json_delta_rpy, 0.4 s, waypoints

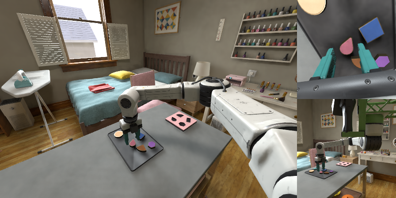R 775 -215 43, 0 0 -100, -50 -87 0, 49. Base. Camera 488 115 480, 45 -78 -44, -87 -50 0

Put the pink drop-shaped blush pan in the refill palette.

{"arm": {"position": {"x": -0.1, "y": -0.9, "z": -19.6}, "rotation": {"roll": -0.1, "pitch": -0.1, "yaw": -0.4}}, "base": {"forward": 0.0, "left": -0.1, "turn_left": 0.0}}
